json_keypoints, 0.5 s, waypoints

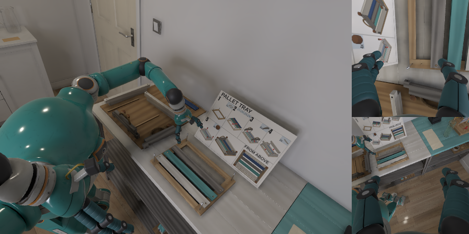R 283 -323 1258, 63 26 -73, 32 -95 -6, 126, tips 0 -75 146, 12 74 147, -12 74 147. L 551 175 940, 41 -6 -91, -79 -51 -33, 120, tips 0 69 146, 12 -68 146, -12 -67 147. Base. Camera 351 -550 1683, 12 74 -66, 99 -8 10
{"right": {"points": [207.1, -354.1, 1346.1, 259.7, -254.2, 1262.6, 305.9, -392.6, 1254.0], "thumb": [0.0, -74.9, 145.6], "index": [11.5, 73.6, 146.7], "middle": [-11.5, 73.6, 146.7]}, "left": {"points": [501.4, 181.9, 1049.2, 495.4, 138.7, 917.3, 606.3, 210.8, 962.9], "thumb": [0.0, 69.3, 145.9], "index": [11.5, -68.0, 146.4], "middle": [-11.5, -67.4, 146.7]}, "base": [0.0, 0.0, 0.000]}

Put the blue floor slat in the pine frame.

{"right": {"points": [207.1, -354.0, 1346.2, 259.8, -254.2, 1262.5, 305.8, -392.6, 1254.0]}, "left": {"points": [487.1, 348.6, 1050.7, 482.2, 322.9, 914.3, 586.4, 399.0, 967.7], "thumb": [0.0, 69.2, 145.9], "index": [11.5, -67.1, 147.0], "middle": [-11.5, -67.2, 147.2]}, "base": [0.1, 0.1, 0.000]}
